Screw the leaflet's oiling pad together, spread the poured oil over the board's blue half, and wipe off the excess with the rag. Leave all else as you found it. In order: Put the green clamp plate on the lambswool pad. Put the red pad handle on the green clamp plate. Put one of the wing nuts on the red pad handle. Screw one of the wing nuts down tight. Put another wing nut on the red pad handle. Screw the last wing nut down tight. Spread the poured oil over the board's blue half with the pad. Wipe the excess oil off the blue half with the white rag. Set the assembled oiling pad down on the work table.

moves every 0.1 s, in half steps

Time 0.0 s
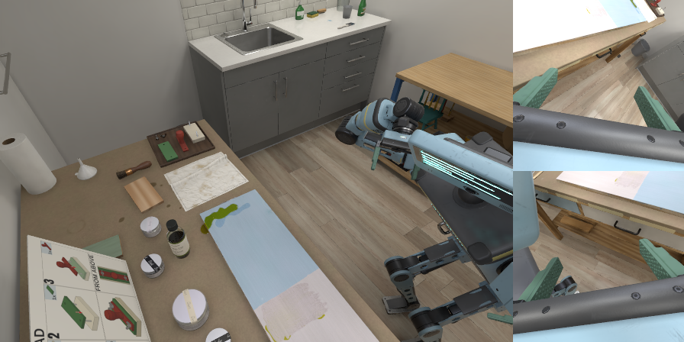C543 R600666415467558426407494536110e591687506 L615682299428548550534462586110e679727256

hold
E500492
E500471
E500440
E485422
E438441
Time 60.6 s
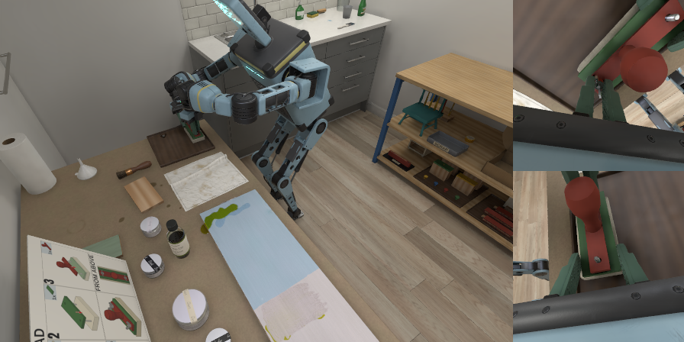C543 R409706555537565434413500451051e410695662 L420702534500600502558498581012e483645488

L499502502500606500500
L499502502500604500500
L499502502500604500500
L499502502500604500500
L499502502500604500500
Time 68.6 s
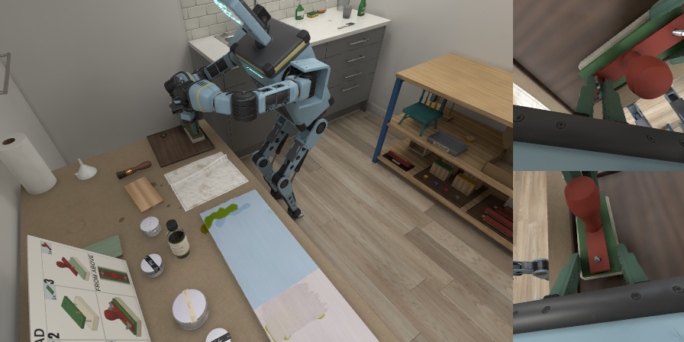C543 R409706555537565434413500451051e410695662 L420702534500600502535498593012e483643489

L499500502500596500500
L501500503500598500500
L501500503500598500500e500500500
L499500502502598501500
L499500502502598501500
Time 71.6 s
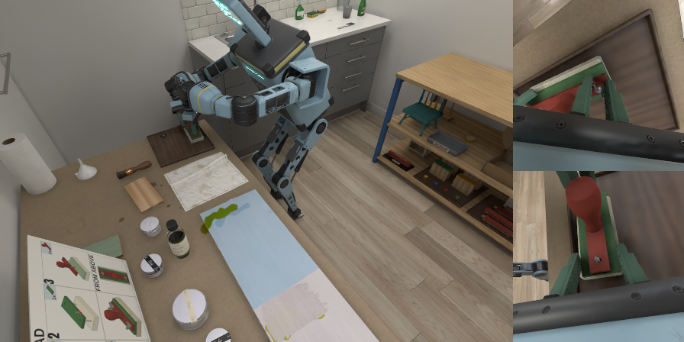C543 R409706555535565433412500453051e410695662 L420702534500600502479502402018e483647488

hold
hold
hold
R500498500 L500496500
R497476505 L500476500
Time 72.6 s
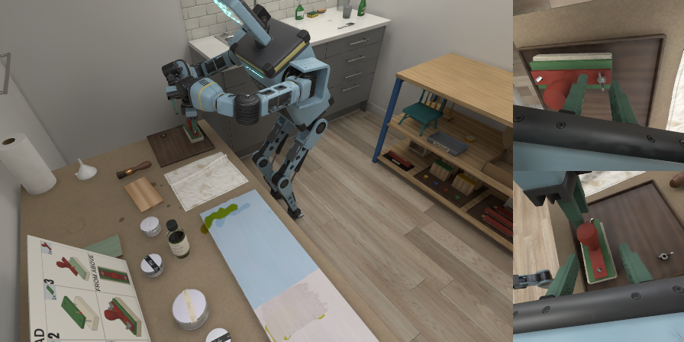C543 R405685555526565428406500465058e405686660 L420695534495599512527513405032e486645485

R471422487500536500500 L497502505529400496500
R471442487500536500495 L497500505530400492500
R471468487500536500500 L497498505532402488500e523510478
R471484487500538500496 L498498508534404485500
R473494487500538500500 L497498505533406480500
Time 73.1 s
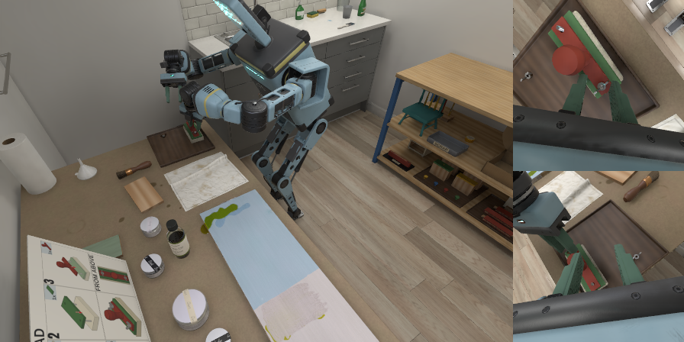C543 R398672551503565424400500496045e402678657 L419695536486595528589525462032e492649479

R472498489500536500495 L497498505537408477500
R470502488500536500500 L497500505538408476500e524510482
R470504488500536500496 L499498502539416474506
R472516489499536502500 L503494497531448486500
R472532489500538500495 L506494487522482499518
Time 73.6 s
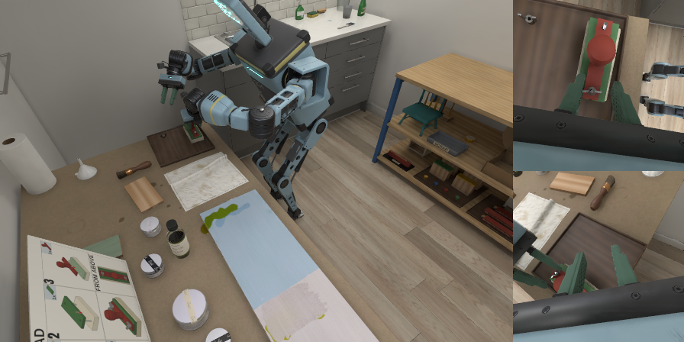C543 R389672548474565428406499534036e401678653 L419694536476585546588500547038e499652474

R471556491500538500500 L509490480524498511500
R470576493500536500497 L513488473528500515511
R475588493500534500500 L513488471528498515500
R477586494500530500500 L510488474526498514504
R485570495500522500500 L507490481521500512500
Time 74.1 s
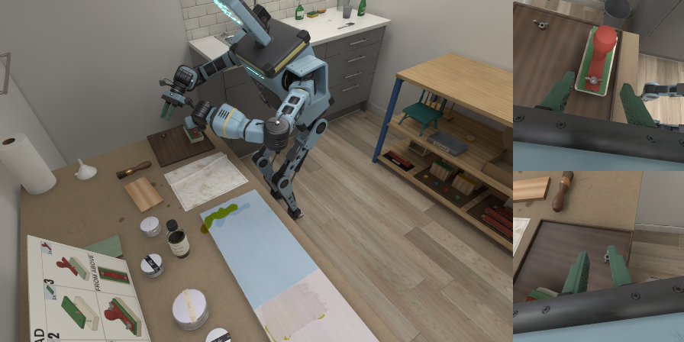C543 R382692546452565440422500562028e406688649 L421691529464568564587500549066e512661467

R490548498500516500500 L506494487514500509500
R494524499 L503498493
R497506501502502501497
R500500500502500501497
hold
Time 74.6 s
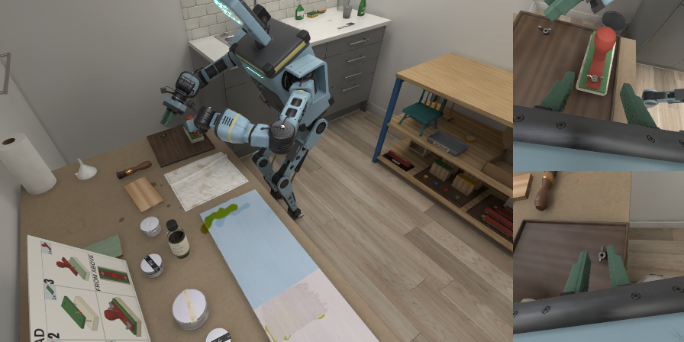C543 R380698545448565444427499568025e407691648 L422690527462563568587500549066e516664466

L500500500
hold
hold
R491514491
R480530482497500501500
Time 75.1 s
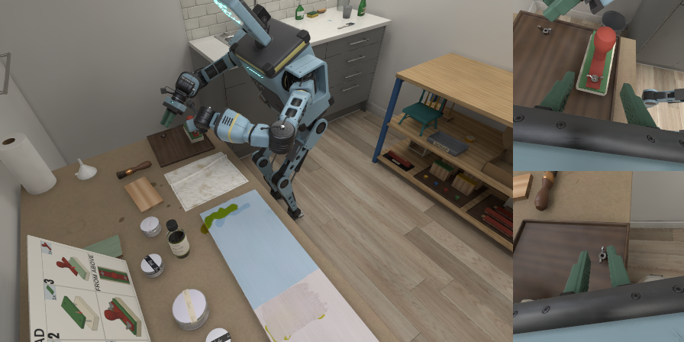C543 R379700545448565444427499568025e407691647 L422690527462563567587500549066e516664466

R479544479
R483546484
R491540491
R497528497
R500516500
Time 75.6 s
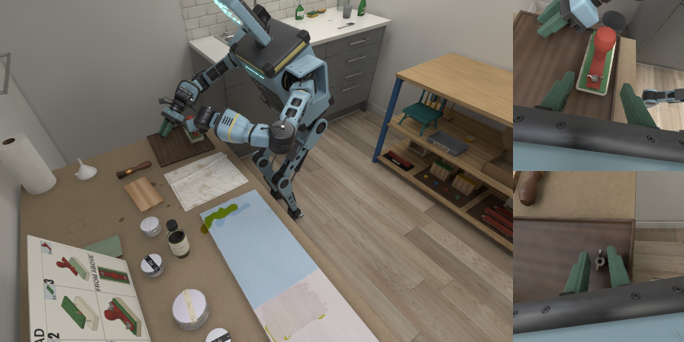C543 R376710541448564444426500568025e410695646 L422690527462563567587500549066e516664466

hold
hold
R500500500500500500475
hold
hold
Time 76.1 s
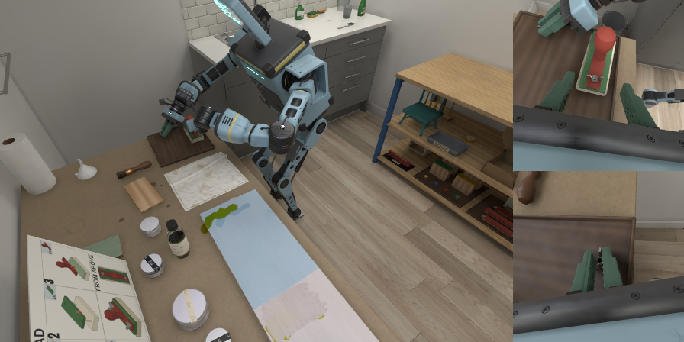C543 R376711541448564444426500568012e410696646 L422690527462563567587500549066e516664466

hold
R500496500
R500476500
R504452502
R515434509500496500500
